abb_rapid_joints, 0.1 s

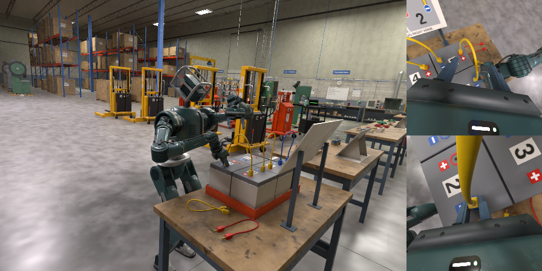R joints 65 52 -67 127 76 -66 6, 405 -81 221, 24 53 -82, 91 -42 0, 19. L joints 104 24 -70 110 81 -74 40, 437 -58 449, 47 -54 -70, -77 -64 -2, 70. Torso joints 378. Base. Camera 982 -1221 665, -54 81 -22, 82 56 7
T_ROB_R: MoveAbsJ [65.5,52.1,-67.1,126.8,76.3,-66.1,5.9], vmax, fine, tool0;
T_ROB_R: g_MoveTo 19.3;
T_ROB_L: MoveAbsJ [103.9,23.9,-70.1,109.7,81.4,-74.2,40.4], vmax, fine, tool0;
T_ROB_L: g_MoveTo 70.0;
Set_torso [377.9];
Set_base [0.0,0.0,0.0];

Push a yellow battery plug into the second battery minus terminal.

T_ROB_R: MoveAbsJ [63.1,52.1,-68.4,126.5,73.3,-63.6,6.0], vmax, fine, tool0;
T_ROB_R: g_MoveTo 0.0;
T_ROB_L: MoveAbsJ [103.8,23.9,-70.1,109.2,81.5,-74.1,39.9], vmax, fine, tool0;
Set_torso [376.6];
Set_base [0.0,0.2,0.0];
